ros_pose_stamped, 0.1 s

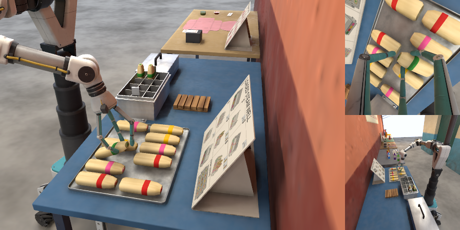R 539 -292 72, 33 8 -94, -91 -24 -34, 50, tips 0 -30 200, 28 17 200, -27 17 200. Base. Camera 1107 -1009 689, -41 77 -49, 89 46 -1
pose: {position: {x: 0.5389, y: -0.2921, z: 0.0725}, orientation: {x: -0.779, y: 0.604, z: -0.105, w: 0.135}}
gripper: {position: 0.0501}
thumb: {thumb_x: 0.0000, thumb_y: -0.0296, thumb_z: 0.1996}
index: {index_x: 0.0277, index_y: 0.0170, index_z: 0.2005}
middle: {middle_x: -0.0275, middle_y: 0.0170, middle_z: 0.2002}
base: {forward: 0.0000, left: 0.0000, turn_left: 0.000}

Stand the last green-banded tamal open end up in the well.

pose: {position: {x: 0.5104, y: -0.2989, z: 0.1030}, orientation: {x: -0.783, y: 0.607, z: -0.085, w: 0.107}}
gripper: {position: 0.0346}
thumb: {thumb_x: 0.0000, thumb_y: -0.0298, thumb_z: 0.1996}
index: {index_x: 0.0217, index_y: 0.0151, index_z: 0.1995}
middle: {middle_x: -0.0215, middle_y: 0.0151, middle_z: 0.1992}
base: {forward: 0.0000, left: 0.0001, turn_left: 0.000}
